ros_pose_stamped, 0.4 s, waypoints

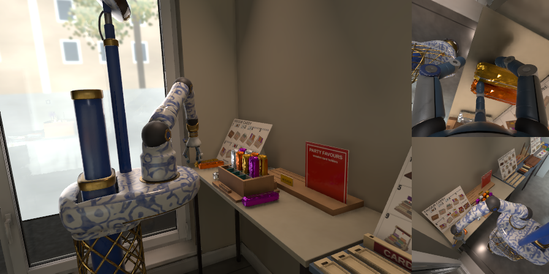R 364 456 44, 1 0 -100, 99 -14 1, 63, tips 0 -39 147, 34 20 147, -34 20 147. Base. Camera -108 -944 449, 36 92 -18, 93 -38 -5
pose: {position: {x: 0.3642, y: 0.4556, z: 0.0438}, orientation: {x: 0.756, y: 0.654, z: 0.003, w: 0.001}}
gripper: {position: 0.0626}
thumb: {thumb_x: 0.0000, thumb_y: -0.0393, thumb_z: 0.1466}
index: {index_x: 0.0338, index_y: 0.0199, index_z: 0.1471}
middle: {middle_x: -0.0340, middle_y: 0.0197, middle_z: 0.1468}
base: {forward: 0.0000, left: 0.0000, turn_left: 0.000}

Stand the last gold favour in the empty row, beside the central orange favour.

pose: {position: {x: 0.3637, y: 0.4670, z: 0.0253}, orientation: {x: 0.756, y: 0.654, z: 0.003, w: 0.001}}
gripper: {position: 0.0625}
thumb: {thumb_x: 0.0000, thumb_y: -0.0391, thumb_z: 0.1466}
index: {index_x: 0.0336, index_y: 0.0201, index_z: 0.1473}
middle: {middle_x: -0.0344, middle_y: 0.0192, middle_z: 0.1467}
base: {forward: 0.0000, left: 0.0002, turn_left: 0.000}
